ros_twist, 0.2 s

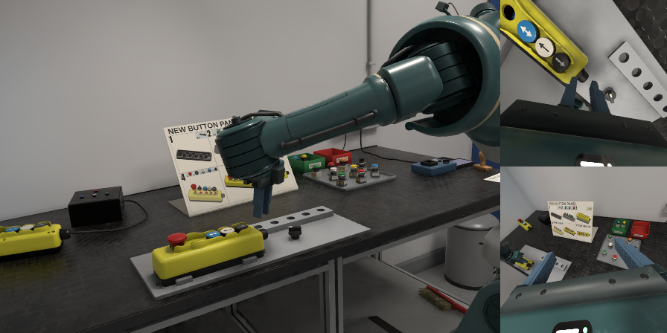R 428 -273 435, 82 35 -44, 39 -92 -1, 110. L 459 269 109, 9 11 -99, 37 -92 -7, 24. Base. Camera -307 857 459, 78 -58 -24, -60 -79 -7

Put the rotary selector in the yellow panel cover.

right_twist: {linear: {x: 0.000, y: 0.000, z: 0.000}, angular: {x: 0.00, y: 0.00, z: 0.00}}
right_gripper: {position: 0.110}
left_twist: {linear: {x: -0.015, y: -0.116, z: -0.022}, angular: {x: 0.07, y: -0.21, z: 0.66}}
left_gripper: {position: 0.024}
cmd_vel: {linear: {x: 0.000, y: 0.000}, angular: {z: 0.00}}
